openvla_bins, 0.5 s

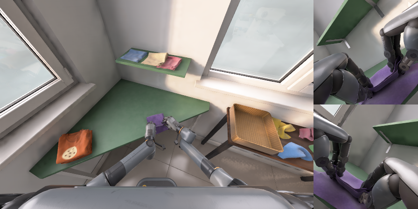R 54 142 816, -51 14 85, -44 -89 -12, 0, tips 16 37 123, 24 49 124, 6 49 125, -13 48 121. L -26 161 799, 4 -5 100, 5 100 5, 0, tips 14 -38 124, 24 -49 125, 6 -51 126, -13 -47 121. Base. Head 0 50. Camera 1522, 0 -64 -77

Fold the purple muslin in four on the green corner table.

128 124 121 134 127 129 0 128 128 128 128 128 128 128 128 128 128 128 128 129 127 121 135 125 131 0 128 128 128 128 128 128 128 128 128 128 128 128 128 128 128 128 128
